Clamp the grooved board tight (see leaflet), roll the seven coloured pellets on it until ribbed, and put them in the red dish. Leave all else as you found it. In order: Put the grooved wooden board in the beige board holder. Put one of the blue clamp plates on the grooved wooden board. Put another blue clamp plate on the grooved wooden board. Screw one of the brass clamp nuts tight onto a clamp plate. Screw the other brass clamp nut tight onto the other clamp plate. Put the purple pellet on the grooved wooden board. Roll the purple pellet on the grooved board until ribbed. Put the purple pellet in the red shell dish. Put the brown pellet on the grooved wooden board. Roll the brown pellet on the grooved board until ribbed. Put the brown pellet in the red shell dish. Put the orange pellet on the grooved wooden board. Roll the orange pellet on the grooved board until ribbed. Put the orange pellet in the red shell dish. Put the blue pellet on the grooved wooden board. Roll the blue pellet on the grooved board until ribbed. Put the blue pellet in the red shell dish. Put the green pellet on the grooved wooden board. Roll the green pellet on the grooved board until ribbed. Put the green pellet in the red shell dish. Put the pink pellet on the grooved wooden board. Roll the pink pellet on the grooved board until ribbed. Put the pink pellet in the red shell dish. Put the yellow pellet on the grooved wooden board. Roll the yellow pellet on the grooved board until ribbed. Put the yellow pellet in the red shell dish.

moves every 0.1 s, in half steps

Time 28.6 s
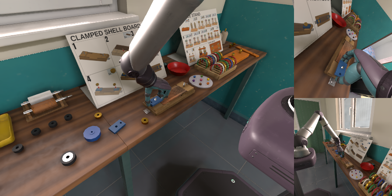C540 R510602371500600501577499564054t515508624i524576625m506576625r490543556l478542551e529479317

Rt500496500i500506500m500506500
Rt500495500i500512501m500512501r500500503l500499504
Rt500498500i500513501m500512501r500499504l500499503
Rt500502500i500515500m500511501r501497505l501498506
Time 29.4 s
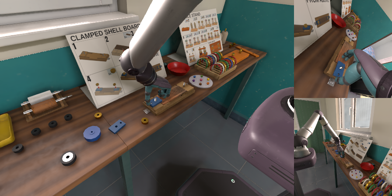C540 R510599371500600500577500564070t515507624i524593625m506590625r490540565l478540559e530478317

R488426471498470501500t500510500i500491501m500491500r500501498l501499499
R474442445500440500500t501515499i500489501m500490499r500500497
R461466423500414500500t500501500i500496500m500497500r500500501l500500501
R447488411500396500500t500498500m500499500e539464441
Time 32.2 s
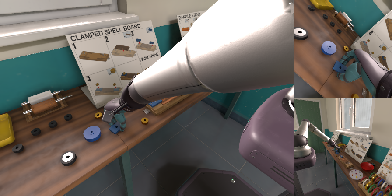C540 R473609342500600500421500561034t515521625i524570625m506570625r490540566l478539559e527498271

R502506500t501517496i499494498m500494497
R502502500t501519495i499492498r500500497l501500497
R502480500t501517496m500493498r500500497
R503454503r500500497l500500498
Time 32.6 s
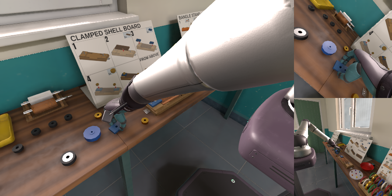C540 R473608342500600500421501561029t515524624i523569625m507569625r490540562l479539556e528497271

R516418512502502500500r500500497l500500498e537410533
R533400526r500500497l500500498
R560410551500506500500m499492497l500501498
R587438574500508500500r500501497l500501498e526450531
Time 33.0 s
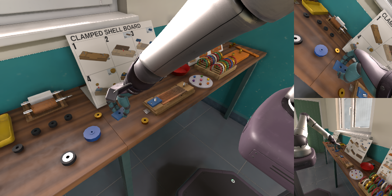C540 R479593348500600500422500563029t515525624i523569625m506569625r490540559l479540554e534482277

R606468591500510500500e500490518
R613488597500510500500i500493499l500501498e479516518
R614496599500510500500e468524531
R616500599500510500500r500501499e460526546
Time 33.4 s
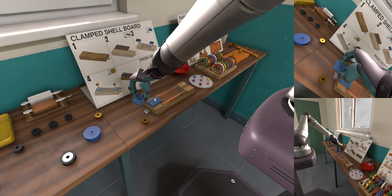C540 R494591362500600500426500567029t515525624i524569625m506568625r490541557l478541552e533482281

R616500599500510500500e459526562
R616500599500510500500e457524576
R616500599500510500500m500493498r499501499e460526589
R616500599500510500500e463524602
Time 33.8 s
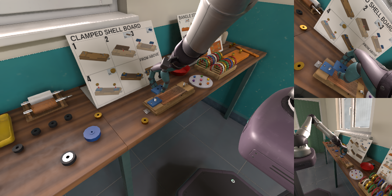C540 R515591380500600500430500571029t515525624i524569625m506569625r490542556l478541551e525486293

R617500598500510500500e469526612
R615500597500510500500e476524620
R606500589500510500500e485524616
R594500580500508500500e493520607
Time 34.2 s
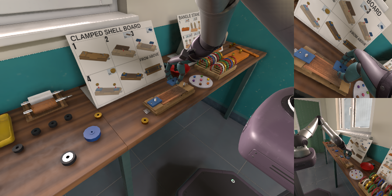C540 R533591396500600500434500575029t515525624i524569625m506569625r490542556l478541551e521490311

R579500566502506500500e501518593
R565500555502506500500e503514575
R541498534e503510548
R523498518500502500500
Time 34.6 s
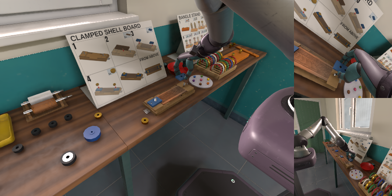C540 R542592405500600500436500577029t515525624i524569625m506569625r490542556l478541551e521492325

hold
hold
hold
R511504490500498500500
R519510482500496500500t502516497i498492498r500501500
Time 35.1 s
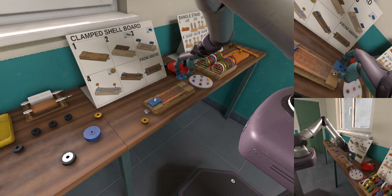C540 R543592405500600500436500577029t515525624i524569625m506569625r490542556l478541551e521492326

R524516477
R521518480
R515518489
R510516494
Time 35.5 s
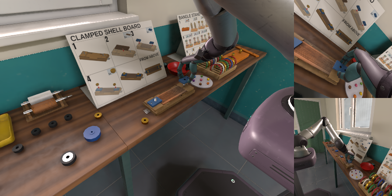C540 R546594402500600500435500576029t515525625i523569625m506569625r490543556l478541551e520494327

R504512499
R502508499
hold
R502502499
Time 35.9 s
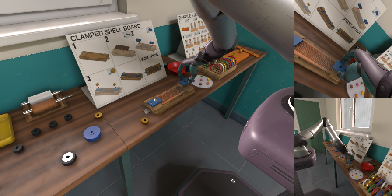C540 R546596402500600500435500576029t515525625i523569625m506569625r490543556l478541551e520495328

R502502500
R502504500
hold
R500504500
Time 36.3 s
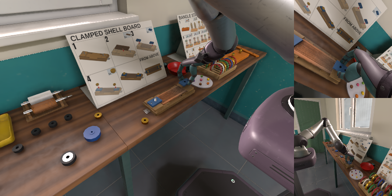C540 R546597402500600500435500576029t515525625i523569625m506569625r490543556l478541551e520496329

R502510500
R502516500e494520507
R502518499e492522506
R502518499e494522507
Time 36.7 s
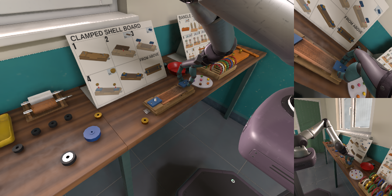C540 R546599402500600500435500576029t515525625i523569625m506569625r490543556l478541551e519498329

R502516499e496518507
R504516501
R502510500
hold
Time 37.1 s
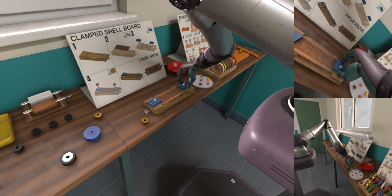C540 R546602402500600500435500576029t515525625i523569625m506569625r490543556l478541551e518500330

R502502499t500515496i500492498
hold
hold
Rt500508498i499496499m500496499
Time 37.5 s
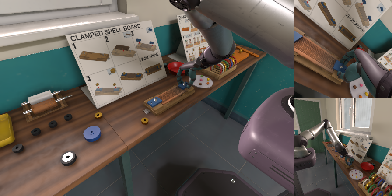C540 R546602402500600500435500576029t515525624i524569625m506569625r490543556l478541551e518500330

Rt501500500i499500500m500499500
Rt500498500i499502500m500502500
Rt500496500i500504500m500504500
Rt500494500i500506500m500506500r500499502l500499502
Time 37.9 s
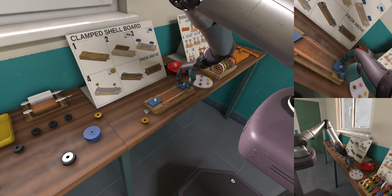C540 R546602402500600500435500576033t515523624i523571625m506571625r490543556l478541551e518500330

Rt500493500i501507500r500499504l500499504
Ri501506500r500499503l500499503
Rt500495500i501505500r500499506l501498503
R502488499l501498503
